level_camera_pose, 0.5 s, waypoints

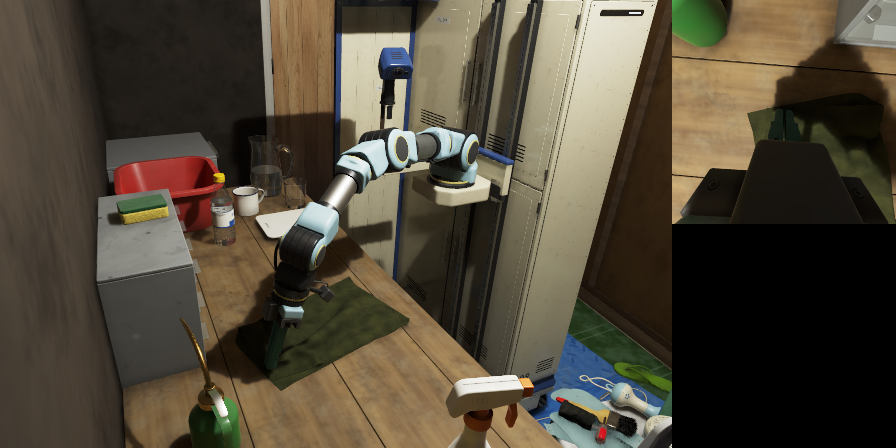R -122 652 738, -27 95 -16, -40 4 92, 2. Camera 676, 0 43 90, 100 -1 0
R470663434473595484460504592002

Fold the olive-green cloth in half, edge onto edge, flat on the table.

R472663431475595483451503587000
